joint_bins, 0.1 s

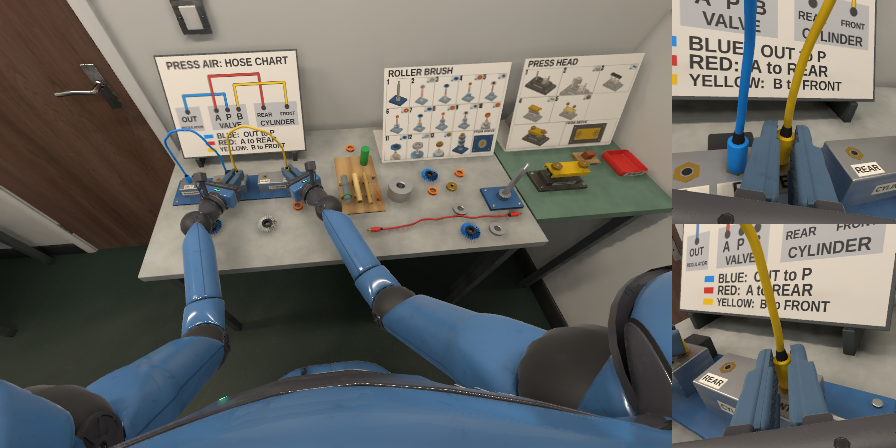R joints -21 24 67 47 -14 133, 734 81 75, 85 52 -14, 52 -85 0, 14. L joints 13 17 78 67 -35 112, 735 242 74, 93 -34 -14, -34 -94 0, 14. Torso joints 583. Base. Camera 96 -8 697, 56 -6 -83, -10 -99 0

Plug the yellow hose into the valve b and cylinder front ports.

128 128 126 133 129 123 0 128 128 127 130 128 126 0 128 128 128 128
